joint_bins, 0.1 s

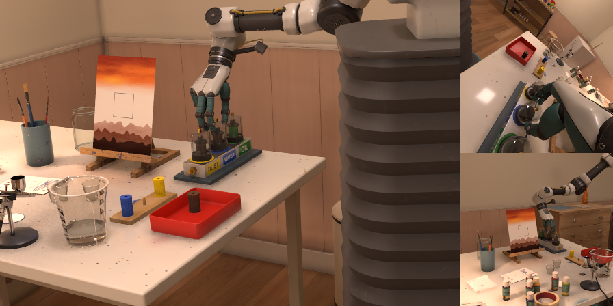R joints 20 41 62 74 -82 -83, 424 -459 843, -1 -1 -100, 46 89 -1, 47, tips 16 15 124, 24 78 126, 6 78 126, -10 42 56, -22 42 51. Torso joints 446. Base. Camera 205 1306 1338, 10 -95 -31, -99 -9 -6

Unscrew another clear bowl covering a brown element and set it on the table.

113 132 145 122 151 165 129 128 128 128 128 129 128 128 128 128 128 127 129 128 128 128 128 128 128 128
